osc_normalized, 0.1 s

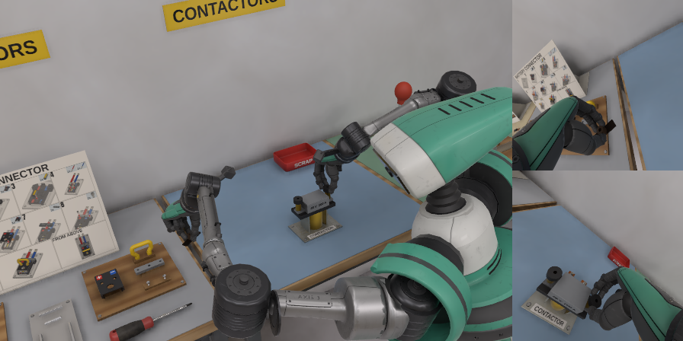R 478 -181 119, 1 0 -100, 90 -43 1, 18, tips 15 30 124, 24 63 125, 6 64 125, -10 41 63, -21 39 57. L 674 180 122, 0 -1 -100, -100 7 0, 8, tips 15 -35 125, 24 -58 125, 6 -56 125, -10 -43 56, -22 -42 51. Base. Camera -110 856 896, 54 -67 -51, -81 -58 -9

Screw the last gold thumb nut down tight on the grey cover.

[0.000, 0.005, -0.002, 0.005, 0.014, -0.293, 0.94, 0.000, 0.000, 0.000, 0.000, 0.000, 0.000, 0.000, 0.000, 0.000, 0.000, 0.000, -0.015, 0.000, 0.006, -0.001, 0.000, 0.000, 0.000, 0.000, 0.000, 0.000, 1.00, 0.000, 0.000, 0.000, 0.000, 0.000, 0.000, 0.000, 0.000, 0.000, 0.000, 0.000, 0.000, 0.000, 0.000, 0.000, 0.000, 0.000, 0.000]
